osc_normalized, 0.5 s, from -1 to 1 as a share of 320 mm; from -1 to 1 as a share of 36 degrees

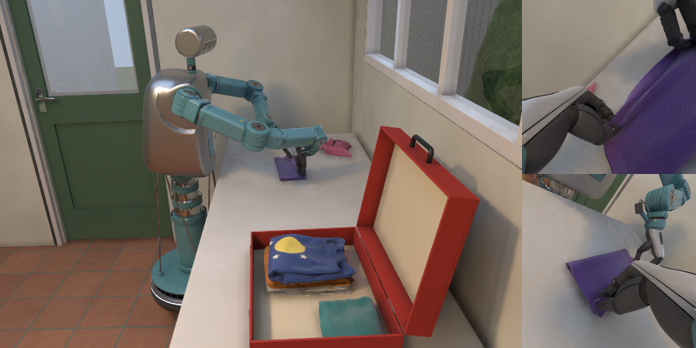R 537 -148 25, 0 0 -100, -37 93 0, 0, tips 15 39 125, 23 49 125, 5 52 126. L 522 68 23, 14 -1 -99, -99 4 -14, 2, tips 15 -42 122, 21 -58 125, 5 -59 126. Base. Camera 309 -1892 749, 3 92 -38, 100 -5 -5

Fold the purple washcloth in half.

[0.006, -0.020, 0.000, 0.000, 0.000, 0.000, 0.92, -0.008, -0.101, 0.034, 0.008, 0.084, 0.022, -0.003, 0.048, 0.013, 0.019, 0.001, 0.000, 0.002, 0.084, 0.001, 0.58, -0.007, 0.095, 0.029, 0.003, -0.068, 0.019, -0.001, -0.045, 0.008, 0.000, 0.000, 0.000]
